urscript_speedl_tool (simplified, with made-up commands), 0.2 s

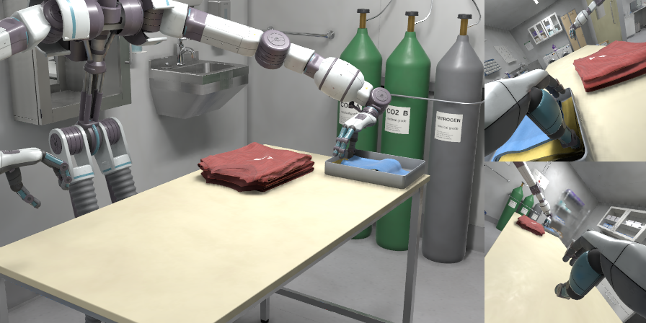R -488 581 1642, 44 87 23, 77 -50 41, 60, tips 21 18 153, 30 98 155, 6 98 155. L 374 708 2414, -29 93 -21, 47 33 82, 111, tips 21 8 153, 30 -124 155, 6 -124 155. Base. Camera 764, 0 29 96, 100 0 0

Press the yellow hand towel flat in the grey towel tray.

right: speedl(in_tool([0.000, 0.000, 0.000, 0.00, 0.00, 0.00]), a=5)
right: rq_move(126)
right: set_thumb([0.000, 0.000, 0.000])
right: set_index([0.000, 0.000, 0.000])
right: set_middle([0.000, 0.000, 0.000])
left: speedl(in_tool([0.000, 0.000, 0.000, 0.00, 0.00, 0.00]), a=5)
left: rq_move(14)
left: set_thumb([0.005, 0.003, -0.003])
left: set_index([0.000, 0.000, 0.000])
left: set_middle([0.000, 0.000, 0.000])
set_base([0.000, 0.000, 0.00])
